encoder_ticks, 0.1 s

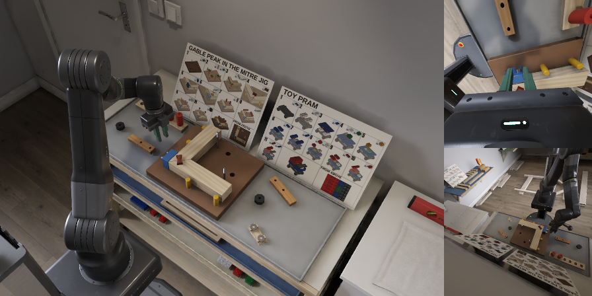R joints -30 38 91 -5 54 -48, 505 164 138, -1 -9 -100, 99 -15 1, 21. Torso joints 470. Base. Camera -173 -611 1226, 53 39 -75, 59 -80 0
1706,2478,3083,1989,2664,1502,21,470,0,0,2048

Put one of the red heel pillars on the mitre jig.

1722,2518,2978,2012,2724,1577,54,470,0,0,2048
